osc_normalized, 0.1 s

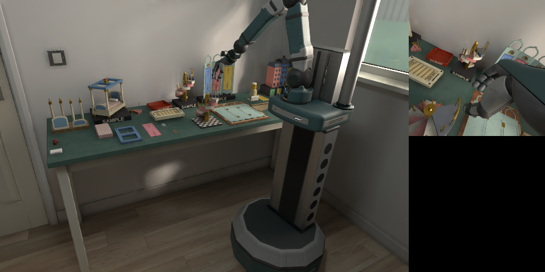R 179 -475 1057, 29 -7 -95, -19 -98 1, 38, tips 15 21 124, 21 73 125, 4 75 125. Base. Camera 1142 808 1479, -51 -73 -45, -83 56 3

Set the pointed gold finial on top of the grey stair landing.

[-0.126, -0.017, -0.066, -0.002, 0.004, -0.066, 0.17, 0.000, 0.000, 0.000, 0.000, 0.000, 0.000, 0.000, 0.000, 0.000, 0.000, 0.000, 0.000]
